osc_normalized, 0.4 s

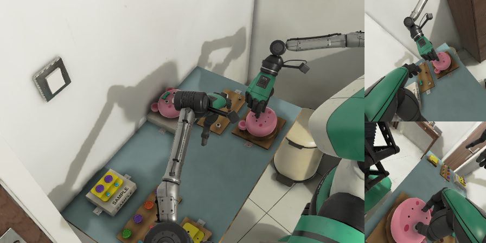R 415 -278 83, 0 6 -100, -1 100 6, 14, tips 15 27 124, 15 68 125, 6 43 74, -10 40 66, -21 39 60. L 454 -50 225, 0 0 -100, -11 99 0, 96, tips 15 28 114, 21 -121 114, 4 -123 115, -13 -122 111, -28 -117 92. Base. Camera 106 513 1044, 41 -49 -77, -82 -57 -7

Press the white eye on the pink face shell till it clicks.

[0.003, -0.005, -0.031, 0.005, 0.001, -0.002, 0.68, 0.003, -0.005, 0.006, 0.000, 0.000, 0.000, 0.000, 0.000, 0.000, 0.000, 0.000, 0.000, 0.000, 0.000, 0.000, 0.000, 0.000, 0.000, 0.000, 0.000, 0.000, -1.00, 0.000, 0.000, 0.000, 0.000, 0.000, 0.000, 0.000, 0.000, 0.000, 0.000, 0.000, 0.000, 0.000, 0.000, 0.000, 0.000, 0.000, 0.000]
